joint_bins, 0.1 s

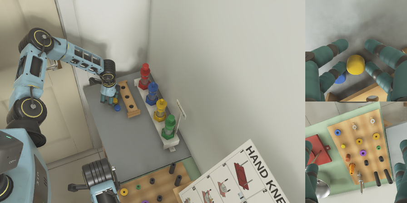R joints 92 13 -81 119 96 -97 17, 284 29 282, 0 0 -100, 0 100 0, 112, tips 19 -66 131, 19 66 131, -19 66 131, -19 -66 131. L joints 58 95 -100 94 -90 48 67, 299 548 20, 0 0 -100, 38 93 0, 20, tips 19 19 130, 19 -18 130, -19 -21 131, -19 20 131. Torso joints 741. Base. Camera 359 -248 1308, 9 51 -85, 100 -8 5

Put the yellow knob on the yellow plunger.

128 128 128 128 128 128 128 255 128 128 128 128 128 128 128 128 128 128 128 128 131 134 135 135 127 137 130 48 128 128 128 128 128 128 128 128 128 128 128 128 128 128 128 128
